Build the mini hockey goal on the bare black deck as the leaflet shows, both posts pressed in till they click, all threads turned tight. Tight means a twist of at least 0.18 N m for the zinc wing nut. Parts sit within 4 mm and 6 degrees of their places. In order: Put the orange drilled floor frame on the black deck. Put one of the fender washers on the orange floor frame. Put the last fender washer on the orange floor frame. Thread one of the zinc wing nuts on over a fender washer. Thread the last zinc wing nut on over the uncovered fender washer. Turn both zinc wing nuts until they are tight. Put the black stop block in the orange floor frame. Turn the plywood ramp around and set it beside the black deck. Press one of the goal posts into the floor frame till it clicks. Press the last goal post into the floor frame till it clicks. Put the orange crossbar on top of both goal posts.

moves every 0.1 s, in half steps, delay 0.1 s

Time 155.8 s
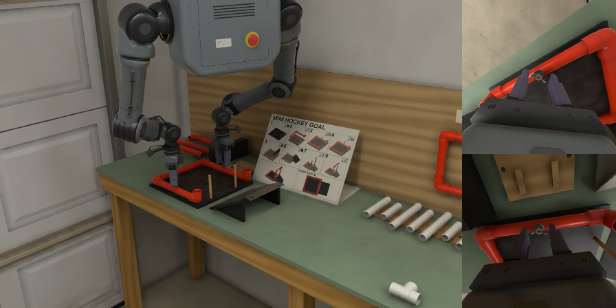C521 R484706755500600501578500437041e546609718 L434706707500600500486500599041e412619631

R500500500500400500500 L499500502502398501500
R498500499500398500500 L500500500502398501500
R502500501500398500460 L503500499500400500460
R497500501500398500500 L500500500500400500500
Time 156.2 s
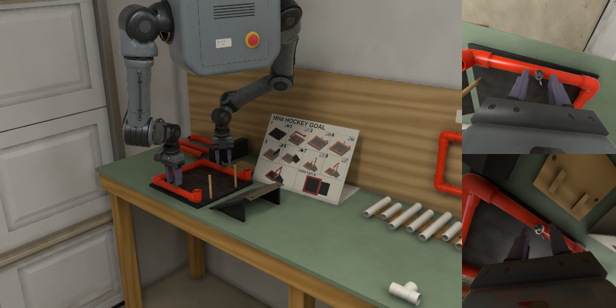C521 R484706755500600500599500511041e545603726 L434706707500600500420500560041e421621625

R500500500500422500500 L499500502500422500500
R500500500500464500500 L498500499500464500500
R500500500 L500500500
hold
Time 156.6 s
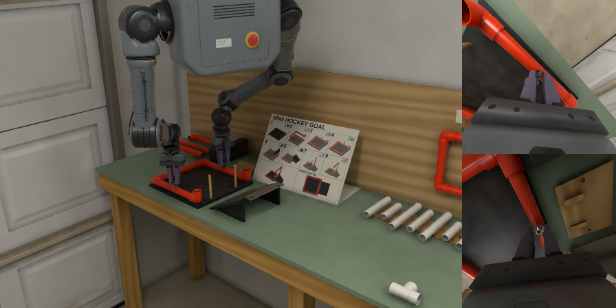C521 R484706756500600501585500553022e545599730 L434706707500600500402500519017e427622622

R500500500500524500500 L499500502500524500500
R498500499500566500500e502520477 L499500502500566500500
R498500499499594502500 L499500502502594501500
R498500499499602502500 L499500502502604501500
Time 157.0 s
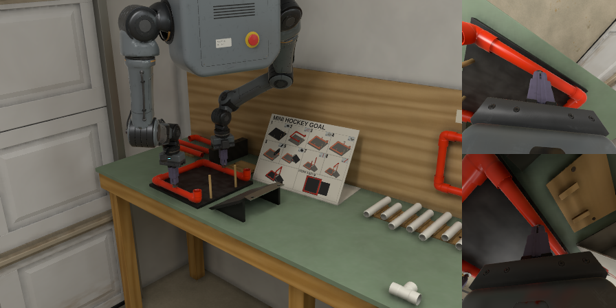C521 R484706756500600501597500523002e545601728 L434706707501600500413501549002e425622623

R498500499500602500500 L499500502502604501500e464494521
R498500499500604500500 L499500502502604501500
R498500499499604502500 L502500501502604501500
R498500499499602502500 L502500501500604500500
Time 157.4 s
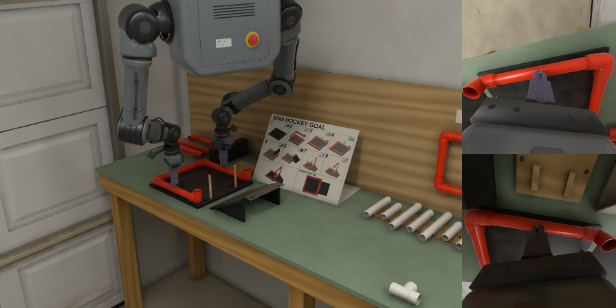C521 R484706755500600500585500448002e546607721 L434706707500600500472500596002e417620627

R498500499500602500500 L502500501500606500500
R497500501499604502500 L502500501502606501500
R497500501499604502500 L502500501502604501500
R497500501499604502500 L500500500500602500500e464478536
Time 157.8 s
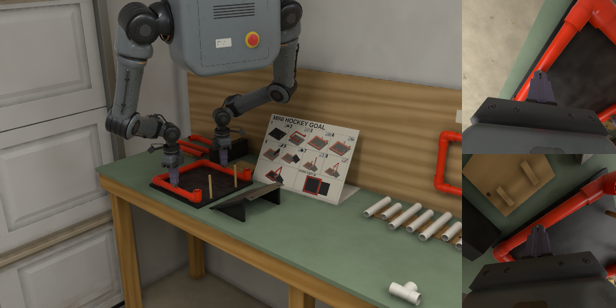C521 R484706755501600500523500403002e545612713 L434706707500600500549500587002e407616635

R497500501499602502500 L500500500500602500500
R497500501502602501500 L500500500502602501500
R498500499502602501500 L500500500502602501500
R498500499499602502500 L500500500502602501500
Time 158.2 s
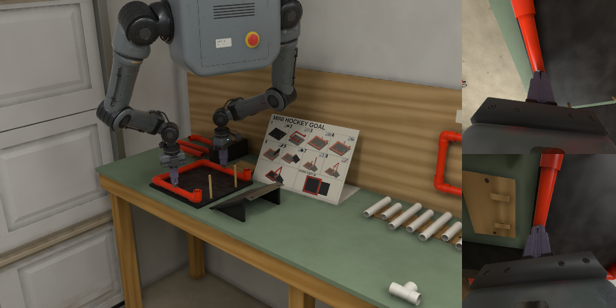C521 R484706756501600500448501415002e543617703 L434706708500600500596500527002e399611644

R498500499499580502500 L500500500502578501500
R498498499501538503500 L500500500502538501500
hold
R498498499500500500500
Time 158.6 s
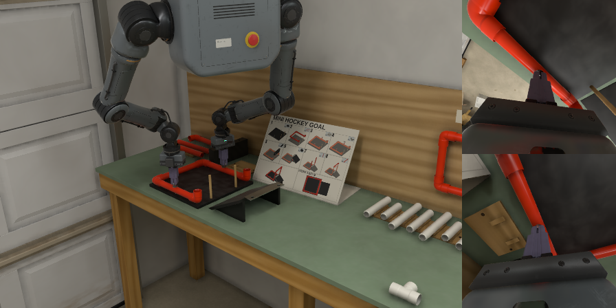C521 R484706755500600500415500447002e540619695 L434706708500600500598500480002e394606650

hold
hold
R498498499500500500539 L500500500500498500539
hold
hold
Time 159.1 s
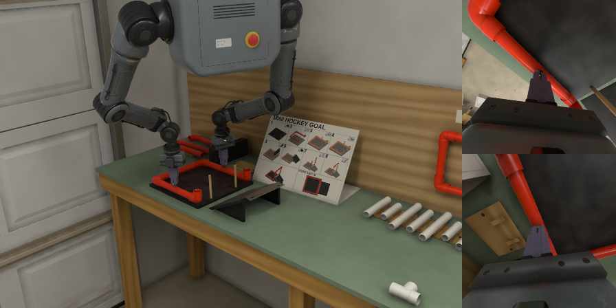C521 R484706755500600500415500447002e540619695 L434706708500600500598500481002e394606650

hold
hold
R502502501
hold
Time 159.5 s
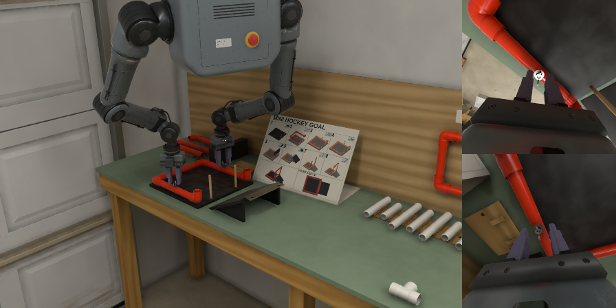C521 R484706755500600500415500447041e540619695 L434706707500600500598500481026e394606650

hold
R500500500500476500500 L500500500500478500500
R498500499500434500500 L500500500500436500500e517520473
R499500502502406501500 L500500500500406500500
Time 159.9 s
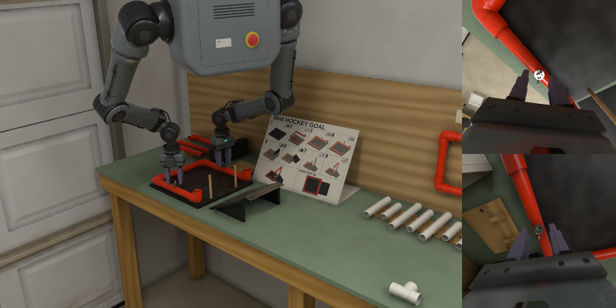C521 R484706755500600500424500435041e540619696 L434706708500600500600500495041e395607649

R502500501500400500500 L500502500500398500500
R502500501498400499500 L500500500500398500500
R499498502500398500500 L500500500500398500500
R500500500500398500500 L500500500500398500500e539526458
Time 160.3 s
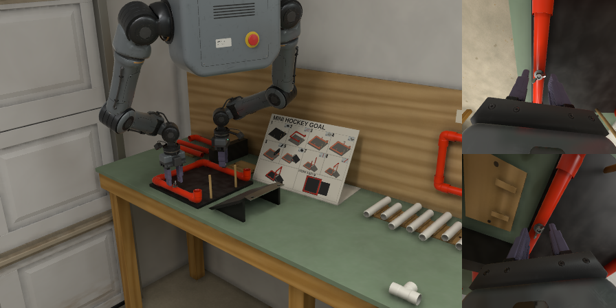C521 R484706756500600500481500402041e543615706 L434706707500600500581500559041e401613641

R501500498498398499500 L500500500500398500500
R500500500498398499500 L500500500500400500500
R499500502500400500500 L499500502502400501500
R500500500500400500500e503480532 L500500500500398500500
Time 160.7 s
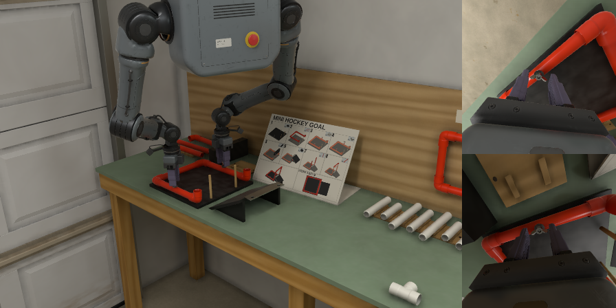C521 R484706756500600500564500423041e545610716 L434706708501600500506500600041e410618633

R501500498500398500500 L501500498500398500500
R500500500500398500500 L500500500500398500500
R500498500498398499500 L502500501500400500500
R500498500498398499460 L499500502499400502460
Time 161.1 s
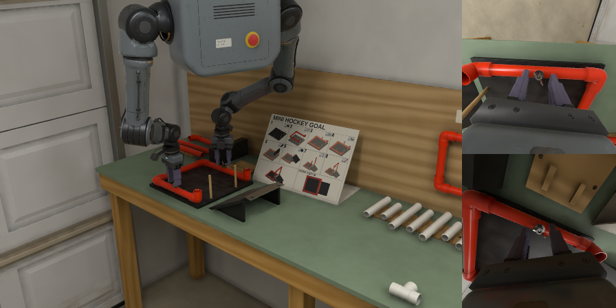C521 R484706755500600501600500491041e546605724 L434706707501600500433501574041e420621626

R500500500500398500500 L500500500499398502500
R500500500500422500500 L502500501500422500500
R500500500500464500500 L500500500502464501500
R497500501499492502500
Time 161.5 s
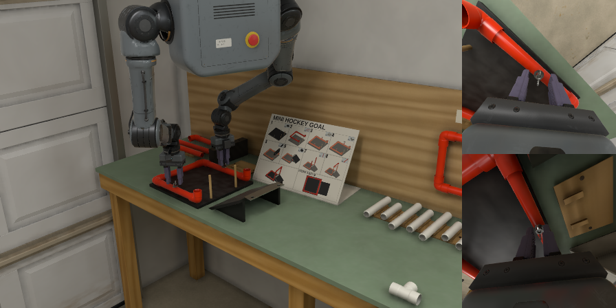C521 R484706755501600500585499552012e544600730 L434706708501600500402501519034e427622623

R498500499
R498500499500524500500 L500500500500524500500
R498500499500566500500 L500500500500566500500
R498500499500594500500 L500500500500594500500
